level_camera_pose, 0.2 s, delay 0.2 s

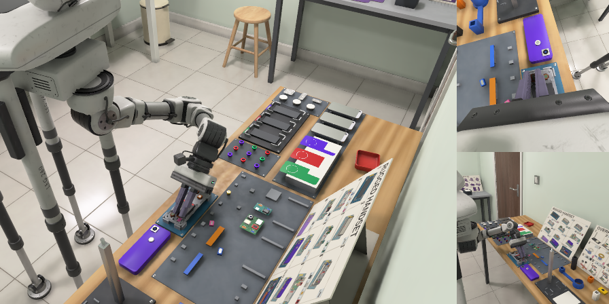R -105 821 705, -37 70 -61, -86 0 52, 11. Base. Camera 870, 2 65 76, 100 -3 0
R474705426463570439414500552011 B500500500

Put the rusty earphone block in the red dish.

R490703433474570434407500536000
